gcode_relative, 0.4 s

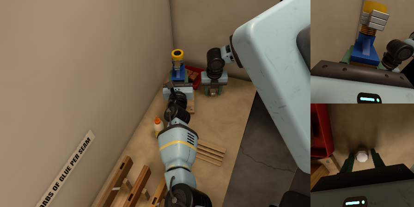R 544 -358 15, 0 0 -100, -86 -52 0, 50. L 638 -228 212, 52 -86 0, -86 -52 2, 46. Base. Camera 238 327 903, 45 -43 -78, -80 -58 -13

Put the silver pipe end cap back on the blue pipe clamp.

T1 G91 G1 X0.0 Y0.0 Z0.0 A0.0 B0.0 C0.0 S26.0
T2 G91 G1 X-0.7 Y-0.3 Z-29.1 A0.0 B0.0 C0.0 S33.9
